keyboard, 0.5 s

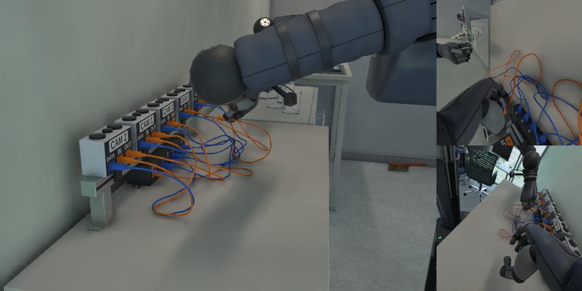R 162 255 1321, 16 98 -8, -33 -2 -94, 16, tips 17 25 107, 17 69 108, 6 43 74, -10 41 66, -21 40 59. L 24 282 1067, -69 72 8, -36 -24 -90, 0, tips 18 -37 106, 19 -54 108, 6 -44 65, -10 -42 58, -22 -41 53. Base. Camera 397, 0 31 95, 100 -1 0

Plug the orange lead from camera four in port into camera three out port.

R> d1 w1 L> a58 f7 s11 q8 l1 thumb -1 -1 0 index 1 2 -1 middle 0 -1 -1 ring 0 -1 -2
